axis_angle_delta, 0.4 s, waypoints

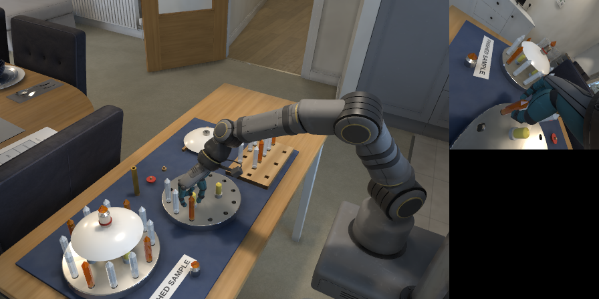R 527 186 923, 1 0 -100, 62 79 0, 15, tips 13 20 105, 13 59 106, 5 36 61. Base. Camera 143 774 1607, 36 -72 -59, -88 -47 4

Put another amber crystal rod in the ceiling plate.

position: -0.4 -2.7 4.8; rotation: -0.03 0.00 -1.00 3.1; gripper: 1.5; thumb: 0.0 0.1 0.0; middle: 0.0 0.0 0.1
base: 0.0 0.0 0.0
